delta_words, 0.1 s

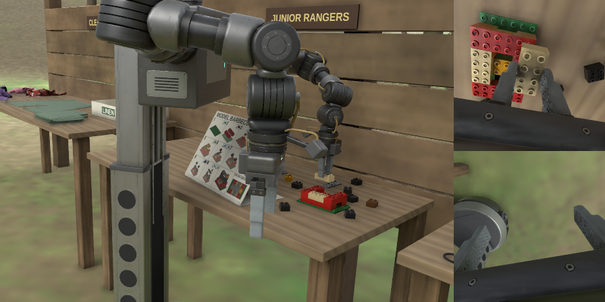R 73 289 731, 0 100 0, -26 0 -96, 110. L 366 440 1559, -1 100 0, 74 0 67, 31. Base. Camera 541, 1 23 97, 100 -3 0

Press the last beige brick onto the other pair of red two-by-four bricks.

R right 0 L right 12 down 9 near 30 ccw 1 tipright 1 close 30 B500500500
